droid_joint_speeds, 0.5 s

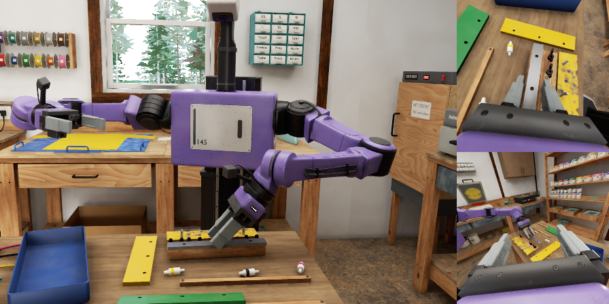R joints 136 93 49 110 154 64 -101, 481 -267 274, 32 95 -7, 95 -31 5, 94. L joints 68 49 106 103 75 63 -41, 549 77 46, 23 -62 -75, -94 -34 0, 38. Torso joints 650. Camera 1383 243 413, -97 -17 -20, -17 98 2

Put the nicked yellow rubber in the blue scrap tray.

[0.00, 0.00, 0.00, 0.00, 0.00, 0.00, 0.00, 0.00, 0.08, 0.15, 0.03, 0.25, 0.00, 0.08, 0.13, 0.28, 0.000]
